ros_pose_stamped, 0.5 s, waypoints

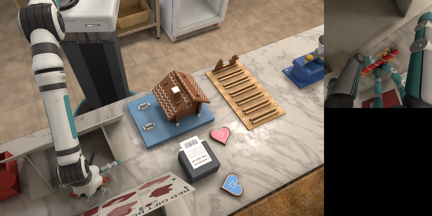R 704 145 24, -12 -4 -99, 90 42 -12, 24, tips 0 -20 147, 113 -37 129, 12 16 147, -12 16 147, -113 -36 129. Base. Camera 964 413 927, -55 -1 -83, 0 100 -2
pose: {position: {x: 0.7039, y: 0.1446, z: 0.0245}, orientation: {x: -0.537, y: -0.841, z: 0.050, w: 0.037}}
gripper: {position: 0.0236}
thumb: {thumb_x: 0.0000, thumb_y: -0.0198, thumb_z: 0.1466}
index: {index_x: 0.1128, index_y: -0.0369, index_z: 0.1291}
middle: {middle_x: 0.0120, middle_y: 0.0160, middle_z: 0.1470}
ring: {ring_x: -0.0116, ring_y: 0.0159, ring_z: 0.1471}
little: {little_x: -0.1128, little_y: -0.0362, little_z: 0.1289}
base: {forward: 0.0000, left: 0.0000, turn_left: 0.000}

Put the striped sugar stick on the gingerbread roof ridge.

pose: {position: {x: 0.7028, y: 0.1451, z: 0.0185}, orientation: {x: -0.537, y: -0.841, z: 0.049, w: 0.036}}
gripper: {position: 0.0059}
thumb: {thumb_x: 0.0000, thumb_y: -0.0152, thumb_z: 0.1463}
index: {index_x: 0.1133, index_y: -0.0368, index_z: 0.1287}
middle: {middle_x: 0.0051, middle_y: 0.0070, middle_z: 0.1464}
ring: {ring_x: -0.0059, ring_y: 0.0077, ring_z: 0.1465}
little: {little_x: -0.1129, little_y: -0.0362, little_z: 0.1288}
base: {forward: 0.0001, left: 0.0000, turn_left: 0.000}
